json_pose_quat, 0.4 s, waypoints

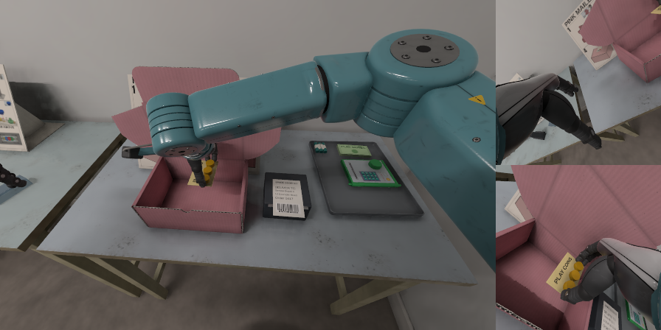R 506 61 149, 0 0 -100, 98 -17 0, 68, tips 15 6 124, 21 88 125, 4 90 125. L 399 418 201, 0 0 -100, -100 0 0, 96, tips 15 12 123, 21 -106 124, 4 -106 125. Base. Head -6 46. Camera 178 -8 491, 69 -7 -72, -10 -99 0
{"right": {"position": [0.506, 0.061, 0.149], "rotation": [0.000, -0.766, -0.643, 0.000], "gripper": 0.068, "thumb": [0.015, 0.006, 0.124], "index": [0.021, 0.088, 0.125], "middle": [0.004, 0.090, 0.125]}, "left": {"position": [0.399, 0.418, 0.201], "rotation": [0.000, -0.707, 0.707, 0.001], "gripper": 0.096, "thumb": [0.015, 0.012, 0.123], "index": [0.021, -0.106, 0.124], "middle": [0.004, -0.106, 0.125]}, "base": [0.000, 0.000, 0.000], "head": [-0.101, 0.799]}

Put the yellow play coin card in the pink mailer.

{"right": {"position": [0.517, 0.132, 0.148], "rotation": [0.001, -0.764, -0.645, -0.004], "gripper": 0.053, "thumb": [0.016, 0.020, 0.124], "index": [0.020, 0.080, 0.125], "middle": [0.004, 0.084, 0.125]}, "left": {"rotation": [0.000, -0.707, 0.707, 0.000]}}
